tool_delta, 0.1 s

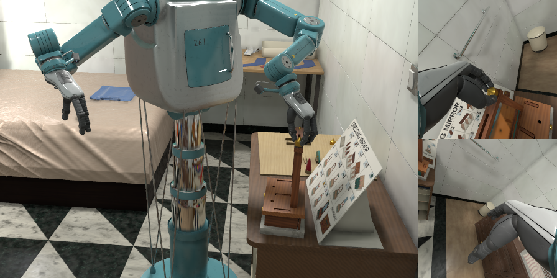R -349 437 1187, 0 100 1, 65 0 -76, 96, tips 15 -12 123, 21 106 124, 4 106 125. L 274 523 1299, 2 100 -3, -66 3 75, 18, tips 15 -29 124, 24 -63 125, 6 -62 125. Base. Camera 832, 1 38 93, 100 -1 0

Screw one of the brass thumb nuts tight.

R500500500t500500500i500500500 L500500501500502544485t499491497i499505498m500503498 B500500500
